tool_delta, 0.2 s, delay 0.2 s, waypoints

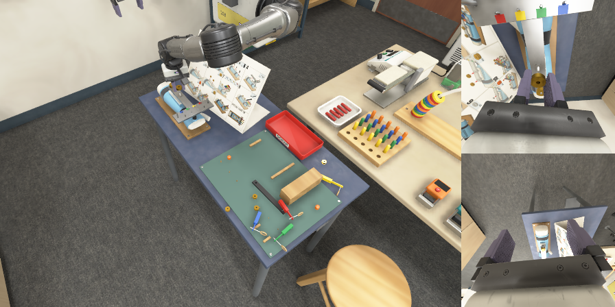R -446 587 1228, 0 100 0, 76 0 64, 94. L -220 750 909, 0 100 0, -95 0 -32, 25. Base. Camera 927, 0 80 60, 100 1 0

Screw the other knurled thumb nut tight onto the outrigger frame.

R499500500500500500500 L497500500500500500476 B499500500
